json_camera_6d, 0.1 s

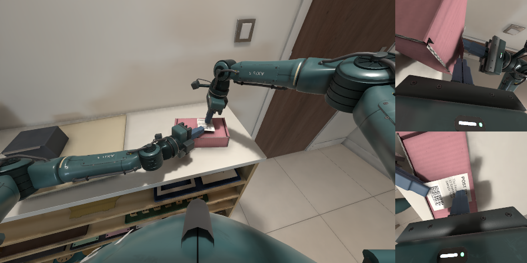R 43 -49 577, -22 70 68, -3 -70 71, 0. L 11 -5 521, 69 -37 62, 11 -80 -60, 0. Base. Head 0 43. Camera 432, 0 -73 -68
{"right": {"position": [0.043, -0.049, 0.577], "rotation": [-0.974, -0.137, -0.181, -0.033, -0.701, 0.712], "gripper": 0.000}, "left": {"position": [0.011, -0.005, 0.521], "rotation": [-0.719, -0.475, 0.507, 0.106, -0.796, -0.595], "gripper": 0.000}, "base": [0.000, 0.000, 0.000], "head": [0.000, 0.751]}

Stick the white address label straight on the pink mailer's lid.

{"right": {"position": [0.043, -0.046, 0.580], "rotation": [-0.975, -0.137, -0.177, -0.031, -0.699, 0.715], "gripper": 0.000}, "left": {"position": [0.011, -0.004, 0.520], "rotation": [-0.718, -0.475, 0.509, 0.105, -0.796, -0.596], "gripper": 0.013}, "base": [0.000, 0.000, 0.000], "head": [0.002, 0.751]}
